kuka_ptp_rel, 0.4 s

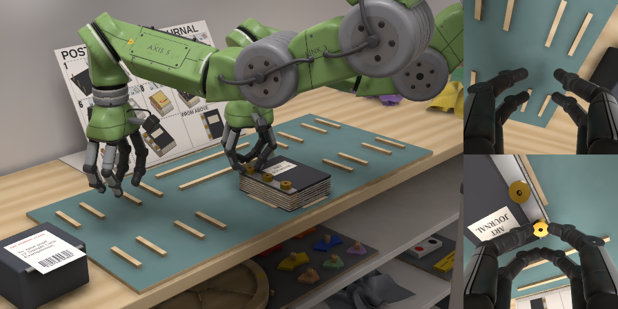R joints -35 6 21 77 130 125 106, 460 38 66, 11 -5 -99, 43 90 0, 15, tips 18 -15 146, 18 16 147, -18 5 143, -18 -6 143. L joints 18 -16 71 43 42 -121 -48, 481 330 110, 0 0 -100, -32 95 0, 32, tips 18 24 147, 18 -24 146, -18 -24 147, -18 24 146. Torso joints 776. Base. Camera -495 939 626, 69 -62 -38, -67 -74 -2

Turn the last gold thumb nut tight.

R: GRIP(20.7)
R: SET_thumb({thumb_x 0.2, thumb_y -10.1, thumb_z 2.0})
R: SET_index({index_x 0.0, index_y 13.5, index_z 3.6})
R: SET_middle({middle_x 0.0, middle_y 9.1, middle_z 2.6})
R: SET_ring({ring_x 0.0, ring_y -9.3, ring_z 2.7})
L: PTP_REL {A1 -0.01, A2 0.06, A3 -0.04, A4 -0.04, A5 -0.01, A6 0.02, A7 0.00}
